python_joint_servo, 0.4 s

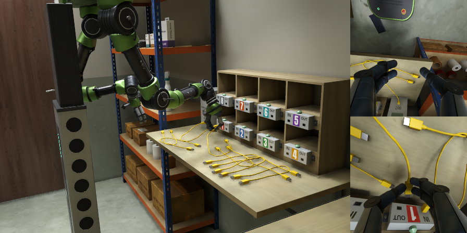R joints -22 21 76 -32 -87 -92, 606 -51 934, 7 18 -98, -44 89 13, 7, tips 0 -13 143, 12 11 146, -12 12 146. L joints -28 -35 135 -43 -104 -66, 284 219 977, 27 0 -96, 0 100 0, 46, tips 0 32 145, 12 -32 146, -12 -31 146. Torso joints 755. Base. Camera -248 -1444 1402, 40 89 -23, 91 -42 -5
right.servo_j([-0.383, 0.367, 1.321, -0.558, -1.514, -1.606])
right.gripper.move(0.007)
right.move_thumb(0.000, -0.013, 0.143)
right.move_index(0.012, 0.011, 0.146)
right.move_middle(-0.012, 0.012, 0.146)
left.servo_j([-0.480, -0.608, 2.362, -0.758, -1.820, -1.156])
left.gripper.move(0.046)
left.move_thumb(0.000, 0.032, 0.145)
left.move_index(0.012, -0.032, 0.146)
left.move_middle(-0.012, -0.031, 0.146)
torso.move(0.755)
base.move(0.000, 0.000, 0.000)

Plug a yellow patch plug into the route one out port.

right.servo_j([-0.374, 0.521, 1.065, -0.555, -1.573, -1.325])
right.gripper.move(0.000)
right.move_thumb(0.000, 0.005, 0.134)
right.move_index(0.012, -0.004, 0.139)
right.move_middle(-0.012, -0.005, 0.138)
left.servo_j([-0.482, -0.610, 2.364, -0.758, -1.821, -1.155])
left.gripper.move(0.047)
left.move_thumb(0.000, 0.033, 0.145)
